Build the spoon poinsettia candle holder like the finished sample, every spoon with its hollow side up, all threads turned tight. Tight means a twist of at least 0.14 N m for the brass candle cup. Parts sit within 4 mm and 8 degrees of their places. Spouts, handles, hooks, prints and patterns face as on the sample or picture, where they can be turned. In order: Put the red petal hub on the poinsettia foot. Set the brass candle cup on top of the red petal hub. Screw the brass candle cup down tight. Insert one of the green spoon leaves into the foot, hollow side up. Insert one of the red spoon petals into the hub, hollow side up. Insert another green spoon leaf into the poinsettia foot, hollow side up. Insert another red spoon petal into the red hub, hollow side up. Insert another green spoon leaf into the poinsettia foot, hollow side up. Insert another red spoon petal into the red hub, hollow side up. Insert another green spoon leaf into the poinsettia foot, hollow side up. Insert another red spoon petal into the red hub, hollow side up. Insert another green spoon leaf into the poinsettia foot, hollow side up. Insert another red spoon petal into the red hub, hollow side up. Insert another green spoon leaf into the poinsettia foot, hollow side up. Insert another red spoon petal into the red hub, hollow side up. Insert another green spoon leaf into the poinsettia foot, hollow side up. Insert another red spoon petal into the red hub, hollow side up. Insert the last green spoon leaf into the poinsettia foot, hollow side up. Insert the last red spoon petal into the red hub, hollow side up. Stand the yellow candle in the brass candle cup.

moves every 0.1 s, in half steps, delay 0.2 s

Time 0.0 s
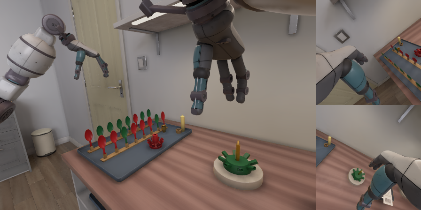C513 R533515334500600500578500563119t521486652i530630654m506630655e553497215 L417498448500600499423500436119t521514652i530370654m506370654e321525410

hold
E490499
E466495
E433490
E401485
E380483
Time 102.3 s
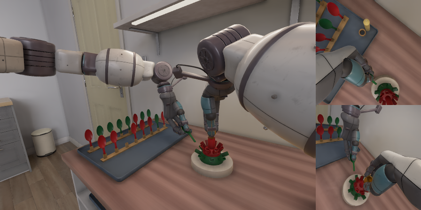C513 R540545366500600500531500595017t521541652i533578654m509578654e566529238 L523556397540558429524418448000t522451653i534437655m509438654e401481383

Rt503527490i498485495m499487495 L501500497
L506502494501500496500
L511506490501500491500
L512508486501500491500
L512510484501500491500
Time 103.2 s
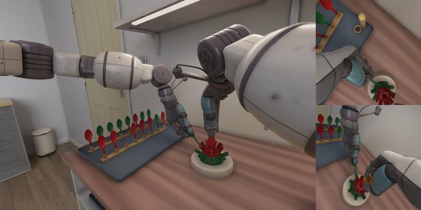C513 R540546366500600500531500595016t521541652i533577654m508578654e567529238 L527559393544556429518418447000t522451653i534437655m509438654e399483383

L512516477500500500500
Rt504526490i498487495m500488495 L513514475
L510512480500500500500
Rt504525491i498488496m500489496 L508508485
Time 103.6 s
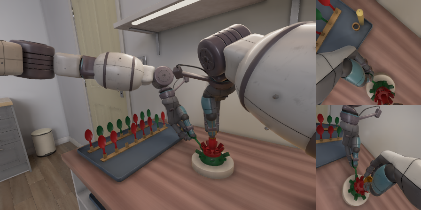C513 R540546365500600500531500595016t521540652i533576654m508578653e567529237 L528560391545556430518418446000t522450653i534437655m509438654e399483383

Rt504527490
hold
Lt500484494i498509496
L505506490501500502500t500483494m498509496
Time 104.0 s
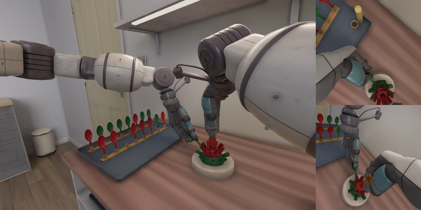C513 R540546365500600500531500595017t521539652i532576654m508577653e567529237 L528561389545556430518418446000t522450653i534437655m509438654e400483383

L506506487503498501500
L506506486
L506504486503500501500
hold
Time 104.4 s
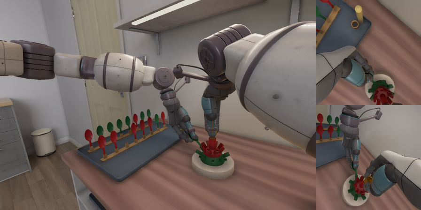C513 R540546365500600500531500595017t521539652i532576654m508577654e567529237 L529561389545557431519418446000t521450652i534437654m508437654e400483383

hold
hold
Rt504526491i499489496 L503506495496500499500t500492497i498505498m500505498
L498504501492500496500t500501500i500501500m500501500
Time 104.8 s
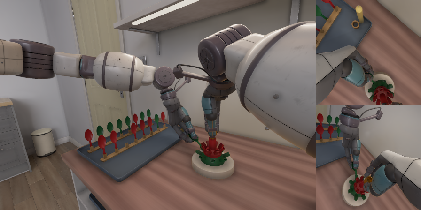C513 R540546365500600500531500595017t521539652i532576654m508577654e567529237 L529561389545558432520419444000t521450652i535437654m508437654e399482383

Rm500490495 Li500499500m500499500
hold
L501502497t500500499i500499500m500499500
Lt500501500i500499500m500499500
